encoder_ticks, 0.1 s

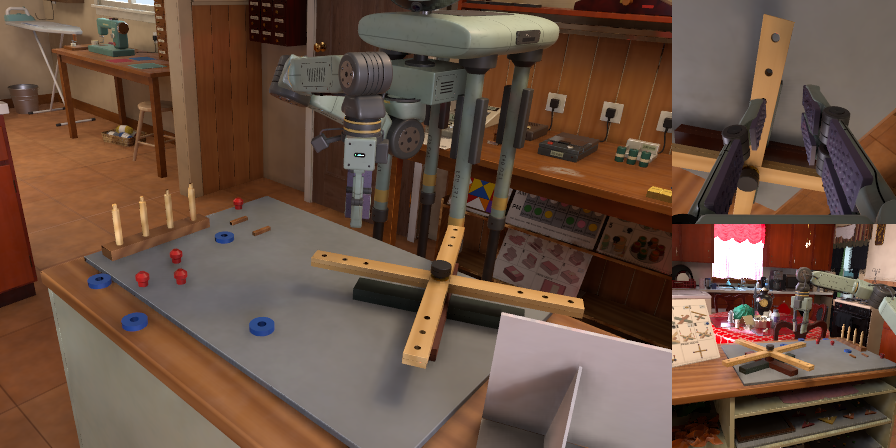R joints 14 116 -82 84 -65 99 123, 677 289 166, 1 1 -100, -76 -65 -1, 32. Torso joints 617. Base. Camera 1354 914 556, -64 -65 -41, -72 69 4
2205,3367,1111,3001,1309,3176,3449,32,617,0,0,2048

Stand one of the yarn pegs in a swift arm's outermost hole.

2282,3363,1126,3022,1309,3184,3396,32,617,0,0,2048
